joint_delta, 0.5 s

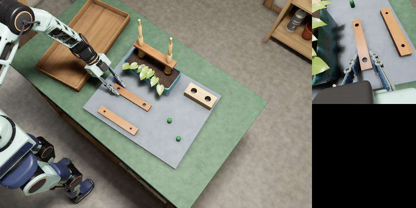R joints -11 57 -6 103 119 -39 -34, 519 -124 43, 6 -62 -78, -99 -11 1, 36. Torso joints 452. Base. Camera 181 -638 1276, 29 24 -93, 64 -76 0

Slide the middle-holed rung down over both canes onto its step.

R503481505509504492491465
